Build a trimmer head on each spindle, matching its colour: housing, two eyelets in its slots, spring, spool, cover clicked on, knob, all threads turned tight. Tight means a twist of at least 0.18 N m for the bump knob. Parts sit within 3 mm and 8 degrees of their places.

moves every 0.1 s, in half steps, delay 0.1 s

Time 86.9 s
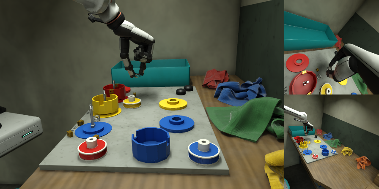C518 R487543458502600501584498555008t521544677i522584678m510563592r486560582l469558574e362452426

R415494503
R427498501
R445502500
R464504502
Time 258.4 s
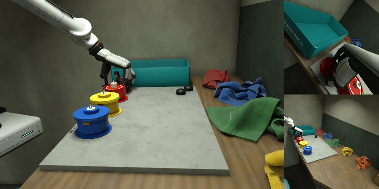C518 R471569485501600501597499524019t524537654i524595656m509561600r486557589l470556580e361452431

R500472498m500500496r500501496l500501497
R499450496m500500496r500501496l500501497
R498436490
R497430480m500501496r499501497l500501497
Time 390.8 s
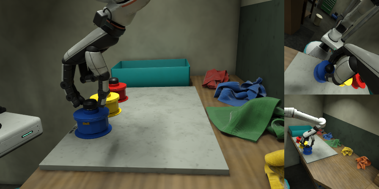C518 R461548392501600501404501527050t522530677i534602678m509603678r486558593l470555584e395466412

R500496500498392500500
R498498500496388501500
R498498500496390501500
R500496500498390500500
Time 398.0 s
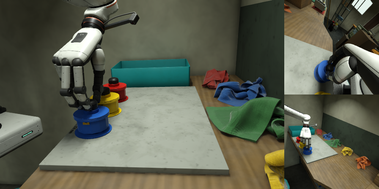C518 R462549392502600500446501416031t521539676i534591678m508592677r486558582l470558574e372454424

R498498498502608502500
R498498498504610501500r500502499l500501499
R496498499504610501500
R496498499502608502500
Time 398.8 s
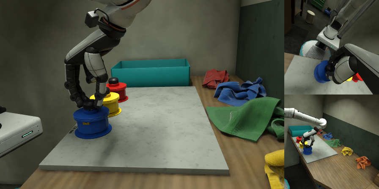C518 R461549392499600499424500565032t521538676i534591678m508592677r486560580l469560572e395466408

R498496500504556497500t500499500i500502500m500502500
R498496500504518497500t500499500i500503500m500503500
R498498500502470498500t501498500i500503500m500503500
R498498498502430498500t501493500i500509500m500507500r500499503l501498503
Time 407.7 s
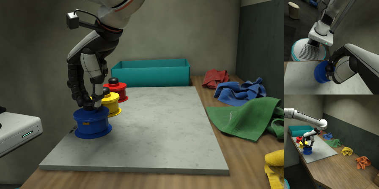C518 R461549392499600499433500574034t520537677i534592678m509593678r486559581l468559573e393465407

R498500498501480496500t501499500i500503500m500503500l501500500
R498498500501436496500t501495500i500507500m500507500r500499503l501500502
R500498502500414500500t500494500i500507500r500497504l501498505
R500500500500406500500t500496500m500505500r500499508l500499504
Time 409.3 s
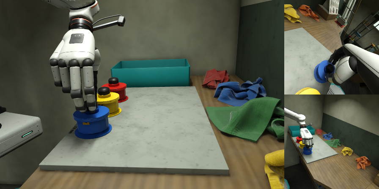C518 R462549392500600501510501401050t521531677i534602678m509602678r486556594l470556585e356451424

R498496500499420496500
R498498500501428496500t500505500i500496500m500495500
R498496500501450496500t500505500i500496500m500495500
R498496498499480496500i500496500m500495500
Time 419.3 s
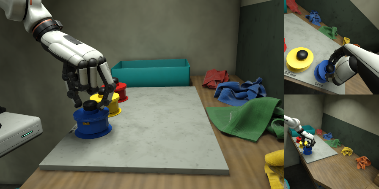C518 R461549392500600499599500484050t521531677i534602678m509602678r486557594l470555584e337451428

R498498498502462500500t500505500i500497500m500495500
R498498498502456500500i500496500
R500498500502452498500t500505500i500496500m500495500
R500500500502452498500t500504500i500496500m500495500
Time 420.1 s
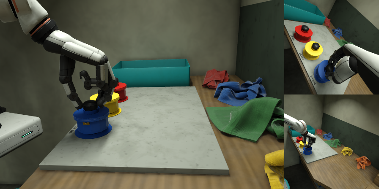C518 R461549392501600499592499538036t522536677i534594678m508593678r486557594l470555584e348451424

Ri500495500
R498500498502502502500i500493500
R498500498500518502500t500505499i500496499m500498500
R498500500500538500500t500513498i499493498m500494499r500501497l501501498
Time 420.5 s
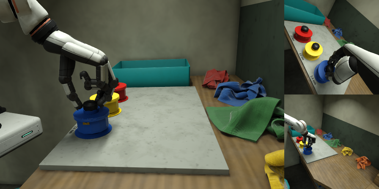C518 R461549392500600501593499536035t522535677i534590679m508593678r486557594l470555584e348451424

R498500500500546500500t501521495i498490496m500490497r500500496l501501496
R498500498498548500500t503527492i497486495m500487495r500500496
R498498498498548500500r500500496l501501496
R498498500498542498500t503526492i497484495m500486495r500500496l501501497
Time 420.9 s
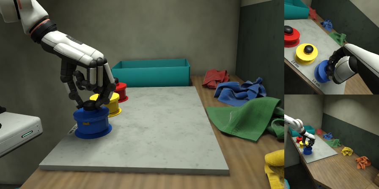C518 R461549392500600501600500502030t521539676i534590678m509592678r486557589l470556581e342451427

R498498500498538498500r500500496l501501497
R498498500498536500500r499501496l500501497
R500498500500538500500
R498498498500538500500r500501496l500501497
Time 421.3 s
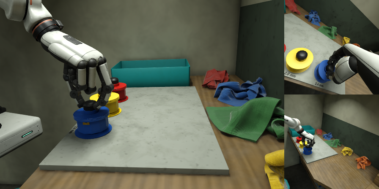C518 R461549392500600501596500473030t521540676i534589678m509592678r486558584l470558576e336451428

R498498498498538500500
R498498500498540500500r500501497l500501497
R498498500498540500500
R498498498498542500500r499502498
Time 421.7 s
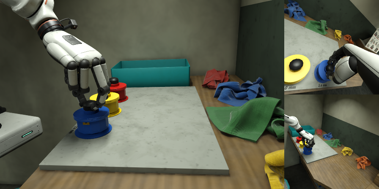C518 R462549392501600501584500446029t521540676i534589678m509592678r486558581l469559573e335452427

R498498498498542500500
R498498498500552502500
R498498498500570502500
R498498498498582500500
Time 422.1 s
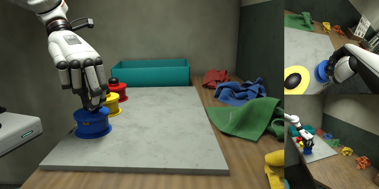C518 R462549392501600501552500415030t521540676i535589678m509592678r486560580l469559572e342451425

R498498498498592500500t504526493m499485494r500502499
R498498498500598502500
R498498498501576504500t506521495i497488497m499487495
R496498499501540504500t508518495i498490497m499488495
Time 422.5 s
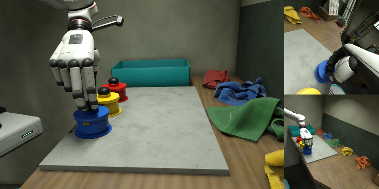C518 R462549392502600500495500400030t517539676i535588678m509592678r486561579l469559572e357451424

R494498501500516502500t511522495i498490497m499487495
Rt511525493i497488496m499485494
Rt512528492i497487495m498484493
hold
Rt513527492i497487496
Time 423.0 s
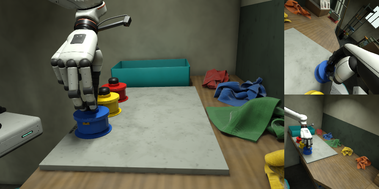C518 R462549392501600500484500401030t517539676i535588678m509592678r486561579l469559572e364452425

hold
Rt511523494i497489497m500486495
Rt504510498i499495498m500494498
R494498499t499500500i500500499m500501500
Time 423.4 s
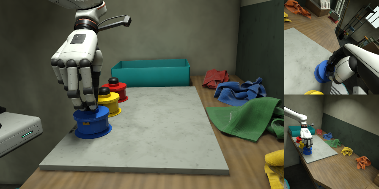C518 R462549392501600500485500401030t519539676i535588678m509593678r486561579l469559572e364452425

Rt499499500i500501500
Rt499498500i500501500m500501500
Rt500498500i500502500m500502500
R496498501t500496500i499504500m500504500r500500501l500500501
Rt502492500i500513500m500508500r500499502l500499502
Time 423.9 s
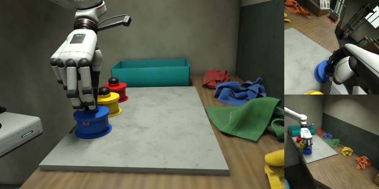C518 R462549392501600500484500401035t517536676i536591678m508595678r486561579l469559572e364452425

Rt503495500i498512499r500497509l501497507
Rt503498500i499507500r500498506l500498505
Ri499501500r500498509l501498507
R498498498t501501500r500499507l501499506
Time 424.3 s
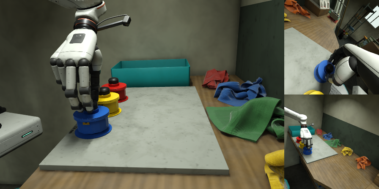C518 R462549392501600500484500401051t520530676i534603678m508602678r486559586l469557578e364452425

R498488498r500498505l501498504
R498472498t501498500i500501500m500502500r500500503l500500502
R494452501t501493500i500507500m500507500l500500501
R490434502t500487500i500512500m500512500
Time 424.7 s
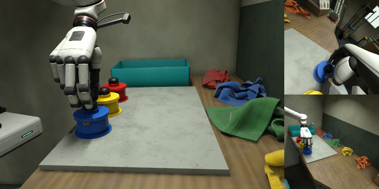C518 R461546392501600500484500401051t521531676i534603678m509603678r486557593l469555583e363452425

R488430500t500484500i500516500m500516500
R488440500t500487500i500513500m500513500
R486440500t500492500
R486432500
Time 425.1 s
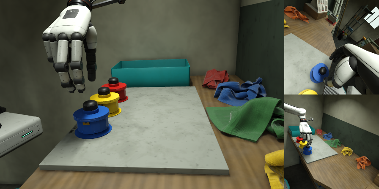C518 R459531392501600500484500401086t521513676i534621678m509621678r486558594l469555584e356451424

R486440500
R490458500
R494478501
R496490501
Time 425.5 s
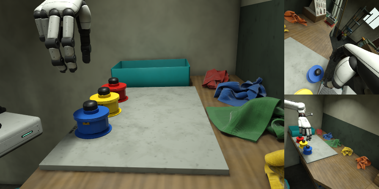C518 R457520392501600500484500401089t521511676i534622678m509622678r486558594l469555584e353451424

R498496498
hold
hold
hold
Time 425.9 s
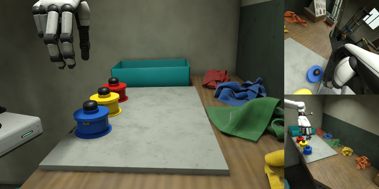C518 R456519392501600500484500401089t521511676i534622678m509622678r486558594l469555584e353451424

hold
R500498500
hold
hold
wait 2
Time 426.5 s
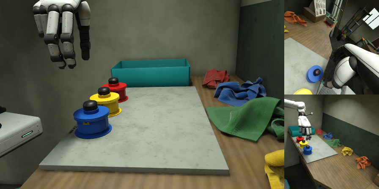C518 R457519392501600500484500401089t521511676i534622678m509622678r486558594l469555584e354451424

hold
hold
hold
hold
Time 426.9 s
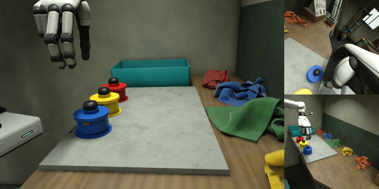C518 R457519392501600500484500401089t521511676i534622678m509622678r486558594l469555584e354451424

hold
hold
hold
hold
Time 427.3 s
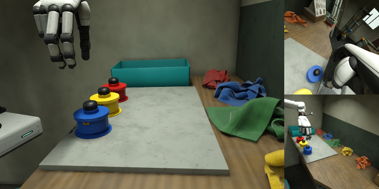C518 R457519392501600500484500401089t521511676i534622678m509622678r486558594l469555584e354451424

done
